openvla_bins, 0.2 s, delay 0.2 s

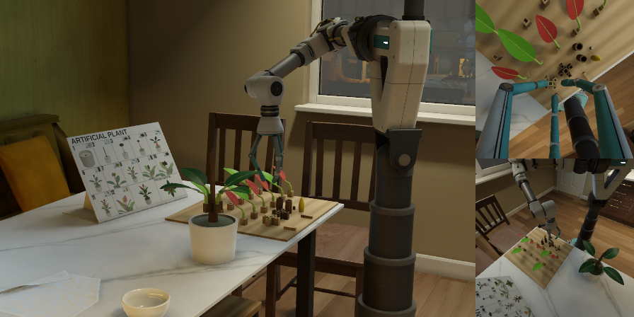R 108 64 2219, 2 99 16, 99 0 -16, 32, tips 0 -22 199, 19 11 200, -20 11 199. Base. Camera 698, 1 -98 -22

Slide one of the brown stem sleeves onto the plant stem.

143 138 149 132 132 131 47 128 128 128 128 128 128 128 128 128 128 128 128
